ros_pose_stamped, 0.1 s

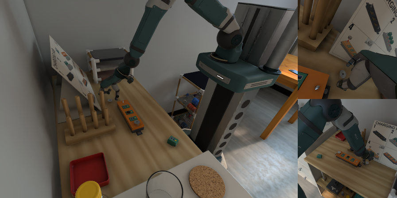R 616 -133 807, 0 0 -100, 97 -26 0, 35, tips 15 12 124, 16 82 125, 7 44 73. Camera 727 548 1298, -36 -73 -58, -92 39 8
pose: {position: {x: 0.6161, y: -0.1328, z: 0.8066}, orientation: {x: -0.794, y: -0.608, z: -0.001, w: 0.000}}
gripper: {position: 0.0354}
thumb: {thumb_x: 0.0154, thumb_y: 0.0122, thumb_z: 0.1245}
index: {index_x: 0.0155, index_y: 0.0816, index_z: 0.1253}
middle: {middle_x: 0.0066, middle_y: 0.0436, middle_z: 0.0734}

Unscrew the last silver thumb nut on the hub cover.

pose: {position: {x: 0.6119, y: -0.1251, z: 0.8352}, orientation: {x: -0.789, y: -0.614, z: -0.014, w: -0.018}}
gripper: {position: 0.0393}
thumb: {thumb_x: 0.0155, thumb_y: 0.0092, thumb_z: 0.1242}
index: {index_x: 0.0156, index_y: 0.0839, index_z: 0.1251}
middle: {middle_x: 0.0066, middle_y: 0.0436, middle_z: 0.0742}
